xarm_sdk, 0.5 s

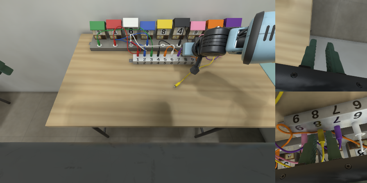R 651 -238 49, 64 -1 -77, 0 100 -1, 20. L 432 393 185, 8 0 -100, 8 100 0, 20. Base. Head 0 60. Camera 212 0 445, 50 0 -87, 0 -100 0
right.set_servo_cartesian([650.8, -237.9, 49.4, -179.3, 39.6, -179.8])
right.set_gripper_position(151)
left.set_servo_cartesian([432.1, 392.9, 185.5, 179.9, 4.4, 175.5])
left.set_gripper_position(153)
base.move(0.0, 0.0, 0.0)
head.move(0.1, 60.3)

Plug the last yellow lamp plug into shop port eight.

right.set_servo_cartesian([597.6, -238.2, 122.4, -179.6, 38.1, -181.4])
right.set_gripper_position(152)
left.set_servo_cartesian([432.2, 392.8, 185.4, 179.9, 4.4, 175.5])
base.move(0.0, -0.1, 0.0)
head.move(-0.1, 60.2)
